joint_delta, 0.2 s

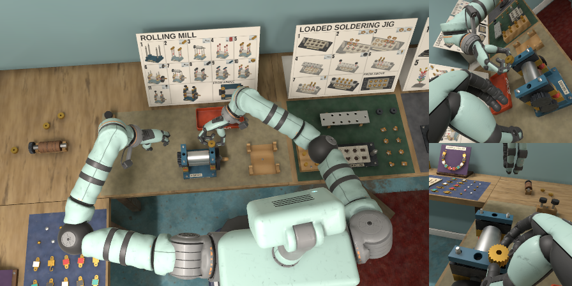R joints 73 9 -46 64 126 -91 18, 423 151 137, -63 12 -77, 19 98 0, 14, tips 14 21 90, 14 57 92, 5 37 62. L joints 25 85 -3 112 141 -89 -14, 414 324 212, 0 -1 -100, -34 94 -1, 34, tips 13 -16 105, 18 -63 105, 3 -63 106. Torso joints 227. Base. Camera 16 182 1364, 32 -3 -95, -9 -100 1

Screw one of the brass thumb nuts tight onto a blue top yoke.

R502497500492505494495498t501501500i500499500m500500500 L500500500500500500500501t500500500i500500500m500500500 B500500500
